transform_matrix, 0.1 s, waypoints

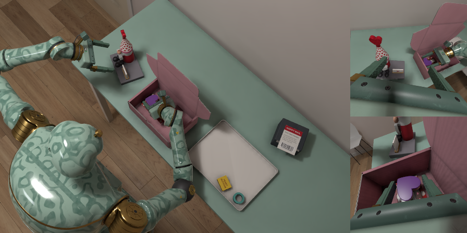R 548 93 44, 20 79 -58, 97 -25 -1, 68. L 507 289 235, 67 -47 -58, -58 -81 -1, 110. Base. Camera 122 -410 1439, 29 25 -93, 67 -75 1
right matrix: 0.146 0.969 0.198 0.548 0.556 -0.246 0.794 0.093 0.818 -0.006 -0.575 0.044; gripper: 0.068
left matrix: 0.465 -0.584 0.666 0.507 -0.344 -0.812 -0.472 0.289 0.816 -0.010 -0.578 0.235; gripper: 0.110
base: 0.000 0.000 0.000

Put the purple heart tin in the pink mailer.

right matrix: 0.143 0.968 0.206 0.548 0.553 -0.251 0.795 0.093 0.821 0.001 -0.571 0.044; gripper: 0.072
left matrix: 0.465 -0.588 0.662 0.507 -0.337 -0.809 -0.481 0.289 0.819 0.000 -0.574 0.236
